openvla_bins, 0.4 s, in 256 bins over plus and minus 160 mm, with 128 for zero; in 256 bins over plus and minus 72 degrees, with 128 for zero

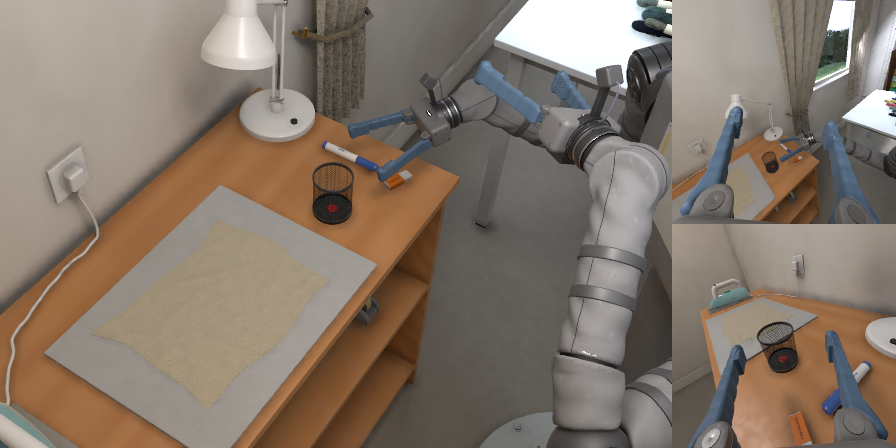R 64 -143 1700, -90 44 -10, -39 -67 63, 124. L 266 -206 1216, -36 -61 70, 88 1 47, 124. Camera 1285, 2 -67 -74

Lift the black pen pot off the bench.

122 147 131 130 128 129 255 128 128 128 128 128 128 255
